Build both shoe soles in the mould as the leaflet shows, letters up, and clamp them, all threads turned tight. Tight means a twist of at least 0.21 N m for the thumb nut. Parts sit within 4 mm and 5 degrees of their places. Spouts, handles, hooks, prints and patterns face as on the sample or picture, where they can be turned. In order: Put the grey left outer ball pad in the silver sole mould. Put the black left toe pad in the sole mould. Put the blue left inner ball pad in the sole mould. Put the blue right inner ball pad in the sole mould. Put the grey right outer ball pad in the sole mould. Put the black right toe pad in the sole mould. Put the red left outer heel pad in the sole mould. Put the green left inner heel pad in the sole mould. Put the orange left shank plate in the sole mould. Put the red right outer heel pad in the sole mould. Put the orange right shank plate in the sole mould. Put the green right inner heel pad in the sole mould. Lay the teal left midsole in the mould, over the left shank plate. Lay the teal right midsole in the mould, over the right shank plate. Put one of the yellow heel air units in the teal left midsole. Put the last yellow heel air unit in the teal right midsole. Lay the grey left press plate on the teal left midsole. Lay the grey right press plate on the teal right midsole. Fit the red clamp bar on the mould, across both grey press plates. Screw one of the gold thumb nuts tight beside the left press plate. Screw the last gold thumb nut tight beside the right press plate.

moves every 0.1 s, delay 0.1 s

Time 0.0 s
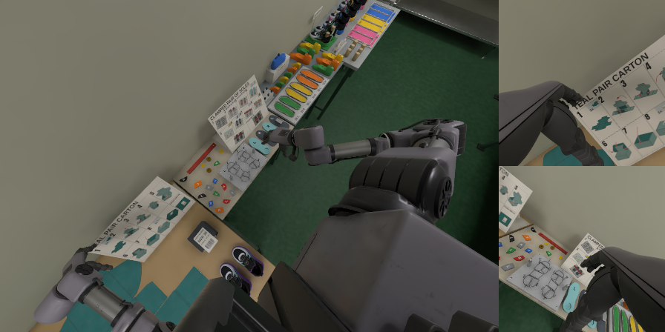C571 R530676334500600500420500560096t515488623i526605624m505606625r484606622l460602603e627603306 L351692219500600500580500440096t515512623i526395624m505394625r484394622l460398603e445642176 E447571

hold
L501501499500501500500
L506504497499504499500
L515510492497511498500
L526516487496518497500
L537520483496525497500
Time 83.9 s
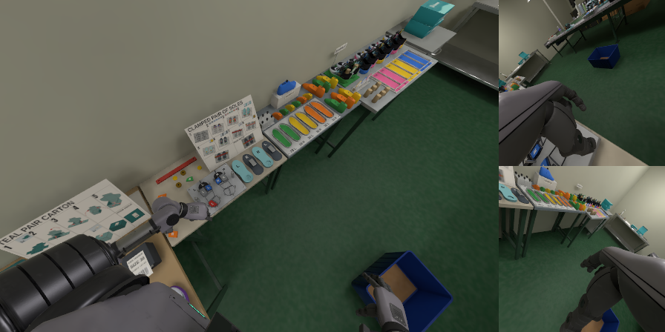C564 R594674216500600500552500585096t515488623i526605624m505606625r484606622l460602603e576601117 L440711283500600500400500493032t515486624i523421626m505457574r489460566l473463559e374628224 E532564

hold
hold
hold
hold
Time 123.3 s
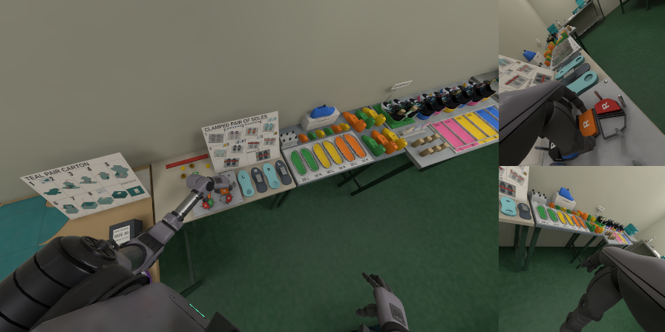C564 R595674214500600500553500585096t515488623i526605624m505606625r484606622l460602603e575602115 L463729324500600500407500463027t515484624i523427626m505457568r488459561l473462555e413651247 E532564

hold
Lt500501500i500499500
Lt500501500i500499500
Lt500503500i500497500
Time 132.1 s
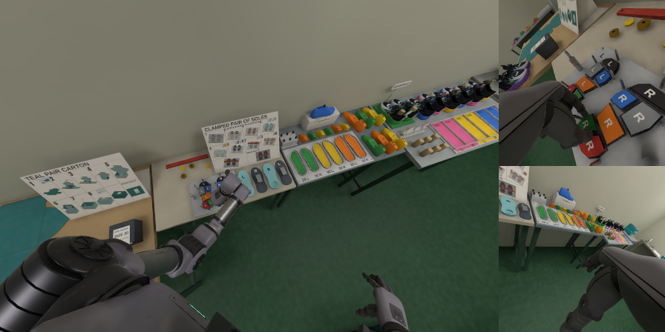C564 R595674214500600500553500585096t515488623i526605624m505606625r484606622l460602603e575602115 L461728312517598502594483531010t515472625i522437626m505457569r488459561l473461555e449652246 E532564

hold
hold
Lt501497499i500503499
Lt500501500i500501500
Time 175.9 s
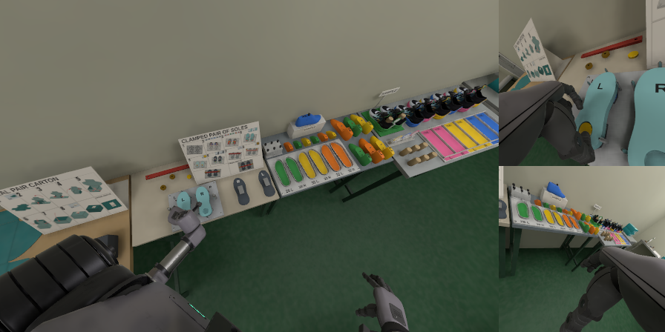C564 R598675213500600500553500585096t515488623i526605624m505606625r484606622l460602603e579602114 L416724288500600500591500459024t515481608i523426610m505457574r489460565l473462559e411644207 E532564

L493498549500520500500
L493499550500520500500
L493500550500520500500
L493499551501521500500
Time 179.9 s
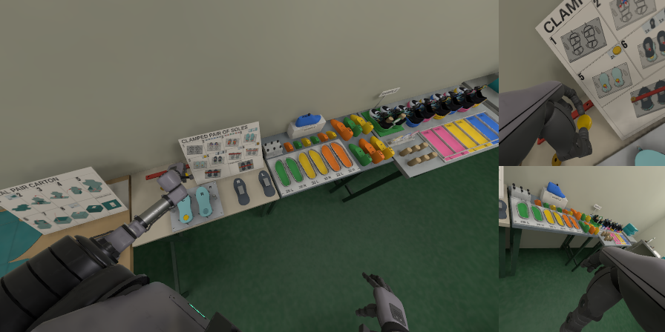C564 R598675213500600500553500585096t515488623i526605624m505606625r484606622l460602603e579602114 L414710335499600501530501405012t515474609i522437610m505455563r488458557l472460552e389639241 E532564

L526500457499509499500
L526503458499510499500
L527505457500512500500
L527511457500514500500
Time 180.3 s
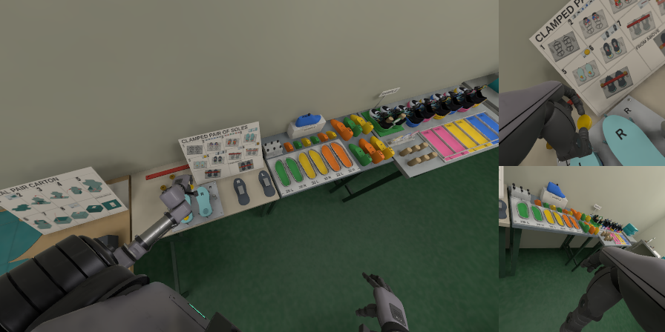C564 R598675213500600500553500585096t515488623i526605624m505606625r484606622l460602603e579602114 L425710318500600500517500402012t515474609i522437610m505455563r488457556l472459551e392640226 E532564

L527517457500516500500
L525522459500517499500
L525526461500517499500
L520524468499515499500
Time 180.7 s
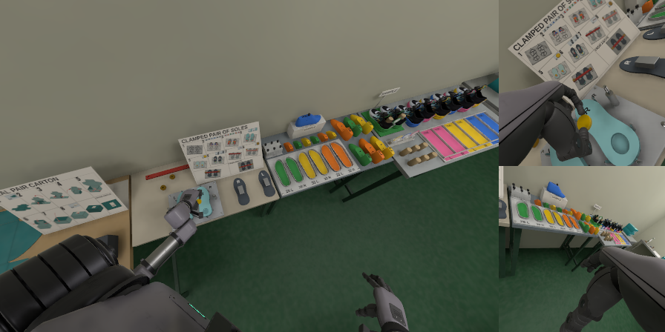C564 R598675213500600500553500585096t515488623i526605624m505606625r484606622l460602603e579602114 L436717301500600501495501400012t515474609i522437610m505455563r488457556l472459551e401641209 E532564

L514518477499511500500
L507511487500507500500
L503506494
hold
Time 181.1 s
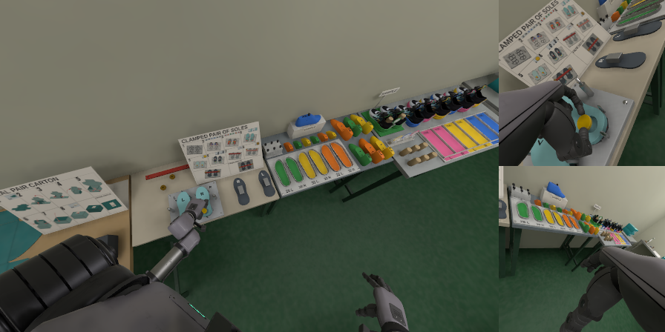C564 R598675213500600500553500585096t515488623i526605624m505606625r484606622l460602603e579602114 L441723293499600501481501402012t515474609i522437610m505455563r488457556l472459551e407640202 E532564

hold
hold
L501504502499500500500
L503508502
L503510502
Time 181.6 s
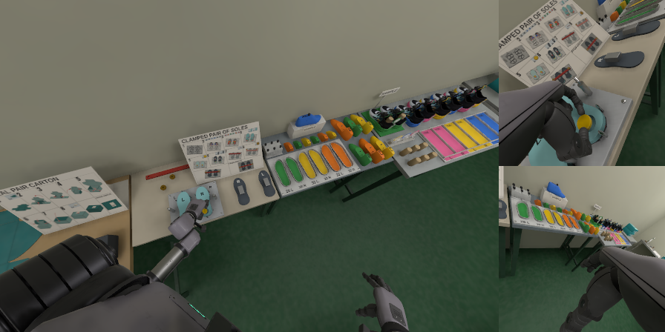C564 R598675213500600500553500585096t515488623i526605624m505606625r484606622l460602603e579602114 L441725293500600500481500402012t515474609i522437610m505455563r488457556l472459551e408641202 E532564

L501509500
L500506500
L500504500
hold
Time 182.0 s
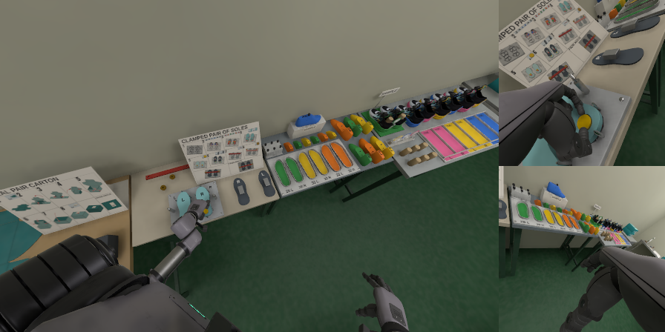C564 R598675213500600500553500585096t515488623i526605624m505606625r484606622l460602603e579602114 L442728293500600500481500402012t515474609i522437610m505455563r488457556l472459551e409642203 E532564

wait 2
Lt501496499i499504498
Lt500501500i500501500
Li500499500
Lt500501500
Lt500501500i500498500
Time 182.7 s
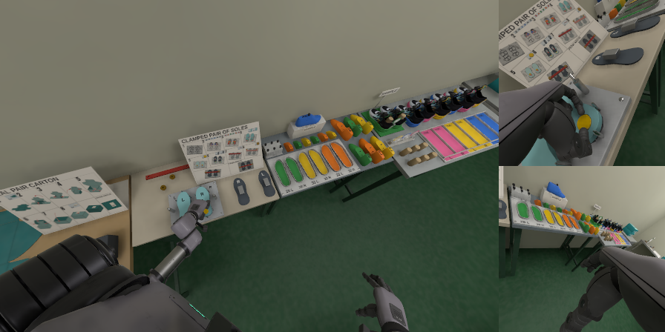C564 R598675213500600500553500585096t515488623i526605624m505606625r484606622l460602603e579602114 L442728293500600500481500402013t515474609i522438610m505455563r488457556l472459551e409642203 E532564

Lt500502500i500498500
Lt500505500i500494500m500500501
Lt501507500i501490500m500501505r500502505l500502504
Lt501506500i501490500m500502507r500501505l500501504
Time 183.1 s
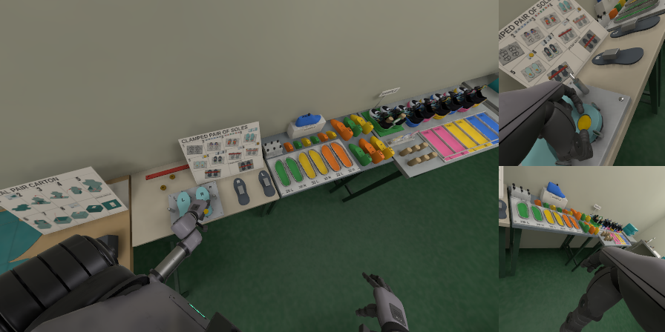C564 R598675213500600500553500585096t515488623i526605624m505606625r484606622l460602603e579602114 L442728293500600500481500402019t515478609i523433610m505455563r488457556l472460551e409642203 E532564

Lt501502500i501492500m500502508r500501505l500501504
Li500495500m500500506r500501505l500501505
Lm500499504r500501505
L500497498500504500500l500501503
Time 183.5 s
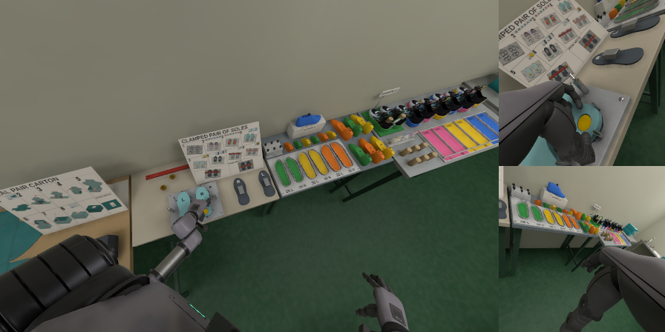C564 R598675213500600500553500585096t515488623i526605624m505606625r484606622l460602603e579602114 L442728293500600500481500402026t516482609i524424610m505457572r489460563l473462557e409642203 E532564

L499491495500510500500
L498482490500520500500i500501500m500500501
L498472485500531500500i500502500l500500501
L499470484500533500500
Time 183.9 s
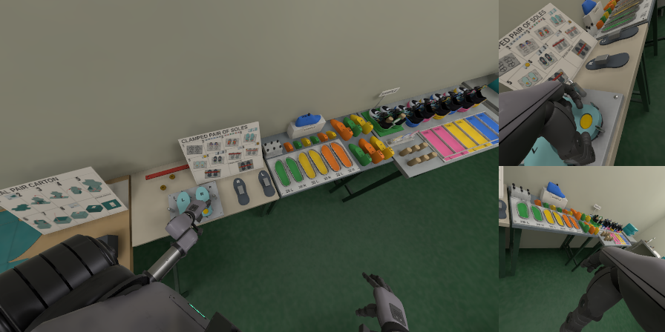C564 R598675213500600500553500585096t515488623i526605624m505606625r484606622l460602603e579602114 L442723290500600500462500408027t516482609i524424610m505456574r489460566l473462559e405640202 E532564

L500477488500526499500i500502500
L501486492499517499500
hold
hold
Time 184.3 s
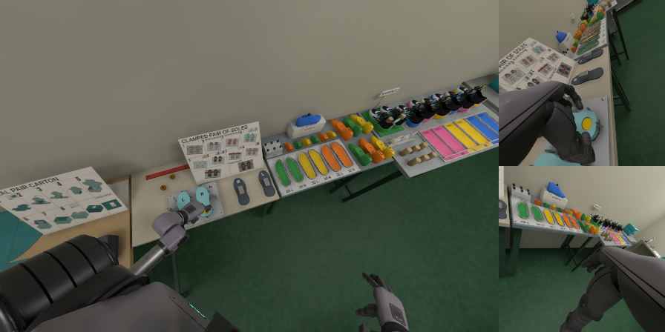C564 R598675213500600500553500585096t515488623i526605624m505606625r484606622l460602603e579602114 L442715285500600500434500425025t516482609i523426610m505456574r489460566l473462560e392632203 E532564

L500500500500500500500
hold
B500496500
B501485500
B503470500
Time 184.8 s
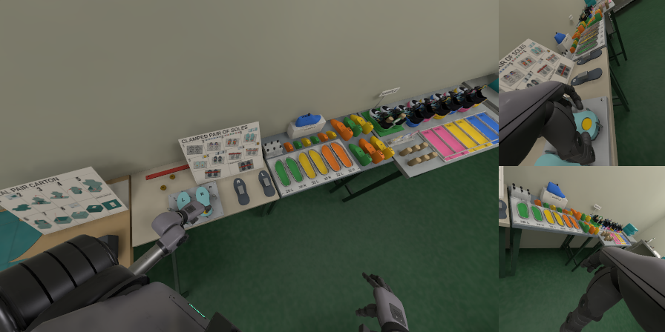C564 R598675213500600500553500585096t515488623i526605624m505606625r484606622l460602603e579602114 L442714285500600500434500425025t516482609i523426610m505456574r489460566l473462560e391632203 E532564

B504456500
B505446499
B506441499
B506440499
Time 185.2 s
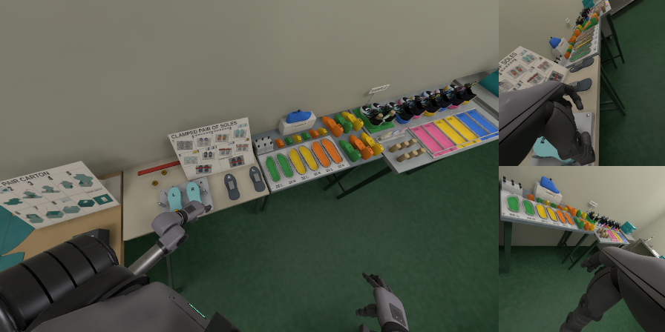C564 R601676212500600500554500584096t515488623i526605624m505606625r484606622l460602603e578603114 L445715285500600500433500426025t516482609i523426610m505456574r489460566l473462560e391633205 E532564

B505446500
B503457500
B502472500
hold
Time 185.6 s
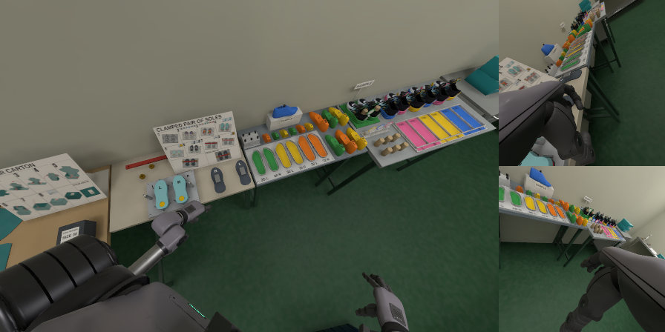C564 R597676213500600500552500585096t515488623i526605624m505606625r484606622l460602603e576604115 L441716285500600500434500425025t516482609i523426610m505456574r489460566l473462560e389634204 E532564

hold
hold
hold
hold
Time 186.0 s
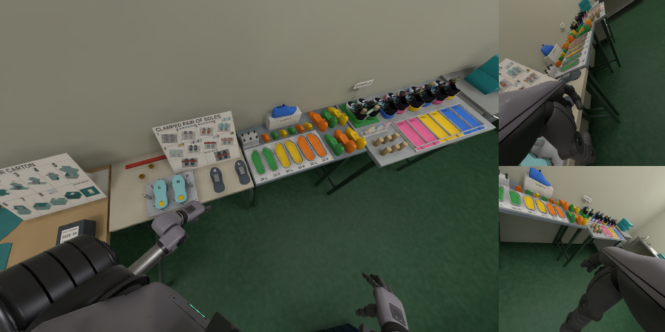C564 R595675215500600500553500585096t515488623i526605624m505606625r484606622l460602603e576602116 L439715287500600500434500425025t516482609i523426610m505456574r489460566l473462560e389632205 E532564

hold
hold
Lt500500501i500499502m500500501
Lt500504507i500492509m500499511
Lt499515514i501481515m500491532
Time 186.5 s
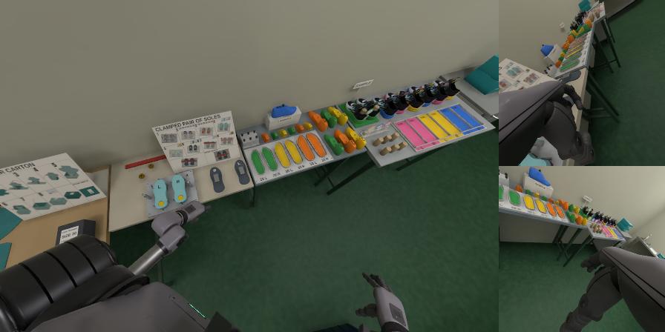C564 R596675215500600500553500585096t515488623i526605624m505606625r484606622l460602603e576602116 L439715287500600500434500425026t516482609i523425611m505457575r489460566l473462560e389632205 E532564

Lt499526513i502475512m500462547
Lt500524507i502481505m500441537
Lm500454518
Lt501506499i500495499m500472502
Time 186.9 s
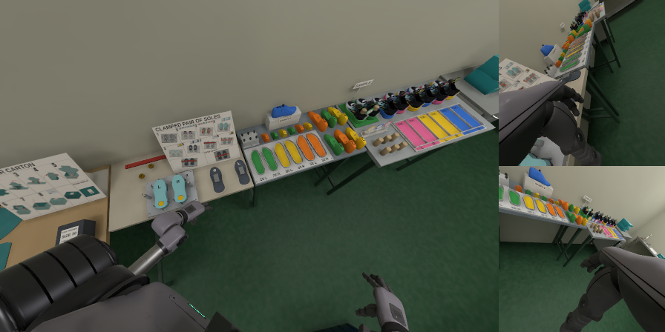C564 R596675215500600500553500585096t515488623i526605624m505606625r484606622l460602603e576602116 L439715287500600500434500425088t515508624i526398625m505412625r489460566l473462560e389632205 E532564

Lt500503499m500489499
hold
Lm500497500
hold
Lt500498501i500503501m500501500
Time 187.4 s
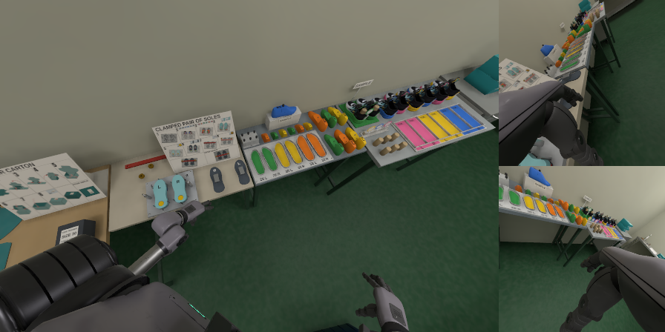C564 R596675215500600500553500585096t515488623i526605624m505606625r484606622l460602603e576602116 L439715287500600500434500425096t515512623i526394624m505394625r489460566l473462560e389632205 E532564

L503500504500501500500t500491501i499506501m500505500
L506500509500502500500t500487501i499509501m500509500
L514500520500504500500t500486500i499510500m500511500
L522500531500507500500t500488500i499510500m500511500
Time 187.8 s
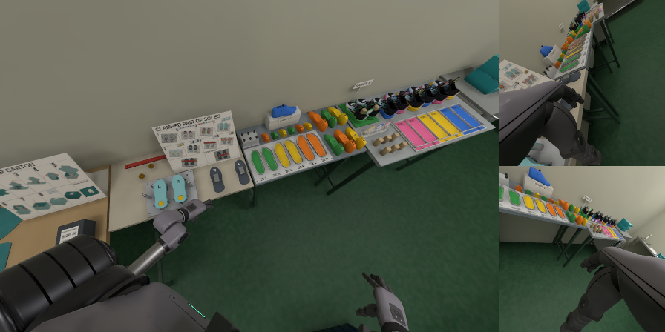C564 R596675215500600500553500585096t515488623i526605624m505606625r484606622l460602603e576602116 L441715290500600500432500426085t515502624i525402626m505400625r489460566l473462560e389633206 E532564

L529499541500509500500t500489500i499510500m500511500
L531499545500510500500t500489500i499510500m500511500
L531499545500510500500t500494500i499511500m500511500
L531500545500510500500t500495500i499511500m500511500
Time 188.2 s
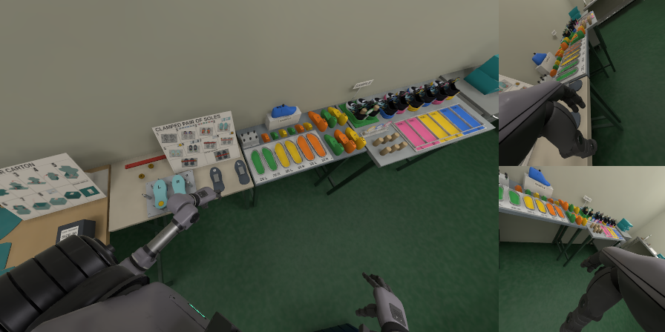C564 R595675215500600500553500585096t515488623i526605624m505606625r484606622l460602603e576602116 L452715306500600500424500436058t515488624i524416626m505414625r489460566l473462560e397643220 E532564

L531500545500510500500t500497500i500505500m500505500
L531499546500510500500t500497500i500504500m500505500
L531499545500509500500t500497500
L532499545500510500500t500499500m500501500
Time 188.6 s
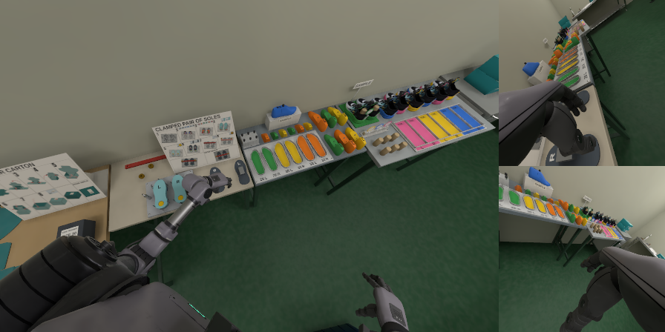C564 R595675215500600500553500585096t515488623i526605624m505606625r484606622l460602603e576602116 L465715324500600500415500447046t515484624i523424626m505423625r489460566l473462560e409650239 E532564

L532503545500510500500t500493499i500504499m500503499r500500498l500500498
L531508545500510500500t500498500i500501500m500501500r500500501l500501500
L530517544501509500500t500497500i500502500m500502500r500501500
L530525543501509500500t500502501i500498501m500499501r500500501l500500501
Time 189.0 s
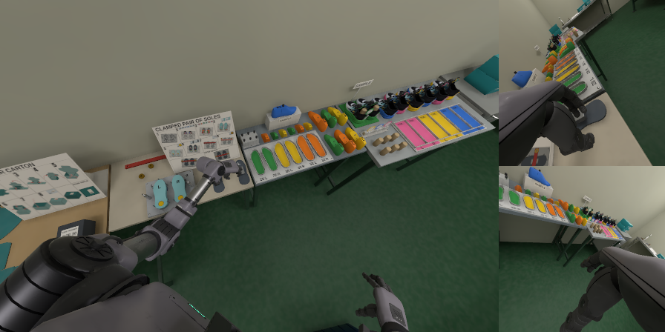C564 R596675215500600500553500585096t515488623i526605624m505606625r484606622l460602603e576602116 L476716341500600499409500458039t515480624i523427625m505425625r489460565l473462559e425652259 E532564

L524524534500507500500i500499500
L516518524500505500500
L508511512501503500500
L503506504
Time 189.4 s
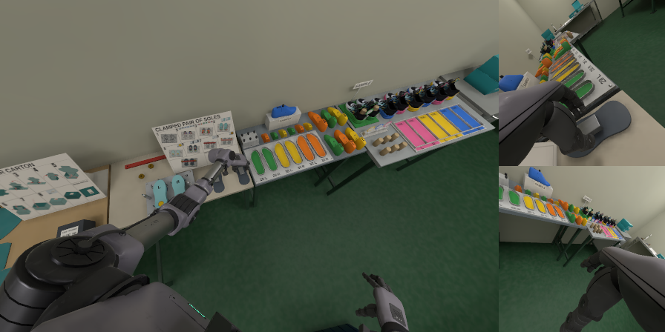C564 R596675215500600500553500585096t515488623i526605624m505606625r484606622l460602603e576602116 L486725355500600500405500468041t515482625i523425625m505425625r489460566l473462560e442644279 E532564

hold
hold
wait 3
L499500500
hold
